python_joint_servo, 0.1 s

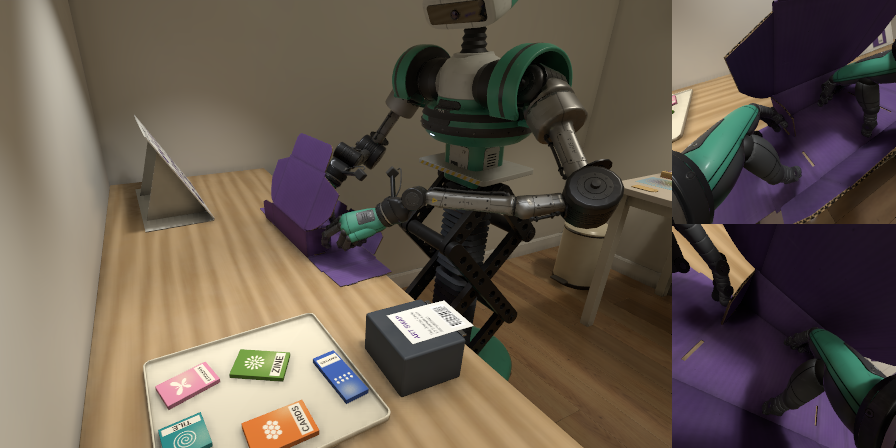R joints 24 26 -46 112 4 -79 48, 460 -63 16, 3 0 -100, 100 5 3, 96, tips 15 -9 123, 21 105 125, 4 106 126, -13 107 121, -28 103 103. L joints 21 54 -46 117 35 -34 53, 443 82 35, 4 -52 -85, -97 17 -16, 67, tips 15 -6 124, 24 -87 125, 6 -88 125, -10 -40 66, -22 -39 60. Torso joints 294. Base. Camera 857 893 475, -40 -83 -39, -90 43 1
right.servo_j([0.411, 0.446, -0.795, 1.958, 0.074, -1.384, 0.833])
right.gripper.move(0.096)
right.move_thumb(0.015, -0.009, 0.123)
right.move_index(0.021, 0.105, 0.125)
right.move_middle(0.004, 0.106, 0.126)
right.move_ring(-0.013, 0.107, 0.121)
right.move_little(-0.028, 0.103, 0.103)
left.servo_j([0.360, 0.934, -0.802, 2.044, 0.616, -0.585, 0.933])
left.gripper.move(0.067)
left.move_thumb(0.015, -0.006, 0.124)
left.move_index(0.024, -0.087, 0.125)
left.move_middle(0.006, -0.088, 0.125)
left.move_ring(-0.010, -0.040, 0.066)
left.move_little(-0.022, -0.039, 0.060)
torso.move(0.294)
base.move(0.000, 0.000, 0.000)

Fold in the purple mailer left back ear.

right.servo_j([0.414, 0.441, -0.794, 1.932, 0.100, -1.379, 0.821])
right.move_thumb(0.015, -0.008, 0.123)
right.move_index(0.021, 0.106, 0.124)
right.move_middle(0.005, 0.107, 0.127)
right.move_ring(-0.012, 0.107, 0.122)
right.move_little(-0.028, 0.105, 0.102)
left.servo_j([0.344, 0.867, -0.799, 2.002, 0.584, -0.518, 0.938])
left.move_thumb(0.015, -0.006, 0.125)
left.move_index(0.024, -0.088, 0.125)
left.move_middle(0.006, -0.089, 0.125)
left.move_little(-0.021, -0.039, 0.060)
